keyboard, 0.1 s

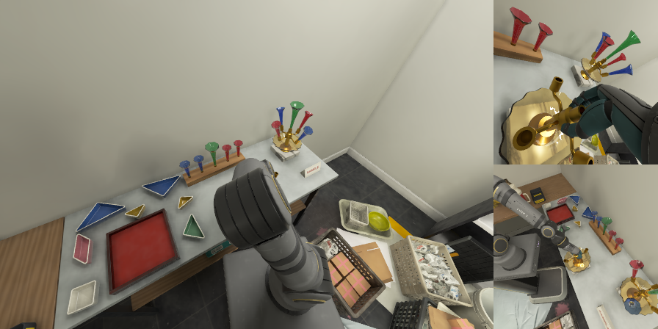R 93 616 439, 0 100 -1, 41 1 91, 26, tips 13 20 105, 20 59 106, 6 58 106. Camera 768, 2 76 65, 100 -3 0

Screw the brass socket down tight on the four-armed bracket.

> e9 x15 middle 1 0 0
